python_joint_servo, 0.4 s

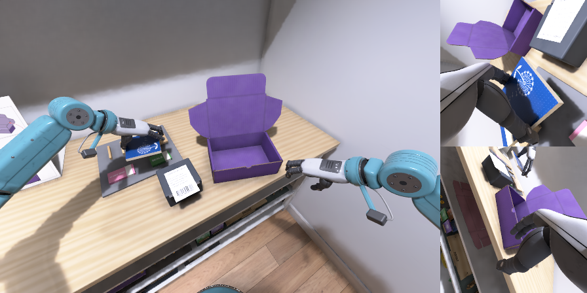R joints 12 59 -8 131 66 -60 -22, 431 -246 903, 27 -1 -96, 52 84 14, 60, tips 15 9 125, 21 84 126, 4 84 126. L joints 53 50 -35 100 70 -66 -42, 575 268 924, 35 14 -93, -40 92 -1, 96, tips 15 18 120, 21 -109 123, 5 -103 125. Torso joints 270. Base. Head 0 46. Camera 164 0 1326, 70 0 -72, 0 -100 0
right.servo_j([0.214, 1.024, -0.141, 2.292, 1.149, -1.051, -0.388])
right.gripper.move(0.060)
right.move_thumb(0.015, 0.009, 0.125)
right.move_index(0.021, 0.084, 0.126)
right.move_middle(0.004, 0.084, 0.126)
left.servo_j([0.918, 0.866, -0.617, 1.739, 1.218, -1.157, -0.740])
left.gripper.move(0.096)
left.move_thumb(0.015, 0.018, 0.120)
left.move_index(0.021, -0.109, 0.123)
left.move_middle(0.005, -0.103, 0.125)
torso.move(0.270)
base.move(0.000, 0.000, 0.000)
head.move(0.000, 0.802)

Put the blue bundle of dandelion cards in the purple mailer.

right.servo_j([0.213, 1.025, -0.140, 2.292, 1.149, -1.050, -0.388])
right.move_thumb(0.015, 0.009, 0.124)
left.servo_j([0.991, 0.746, -0.693, 1.929, 1.123, -1.272, -0.549])
left.gripper.move(0.094)
left.move_thumb(0.015, 0.012, 0.121)
left.move_index(0.021, -0.101, 0.126)
left.move_middle(0.005, -0.100, 0.126)
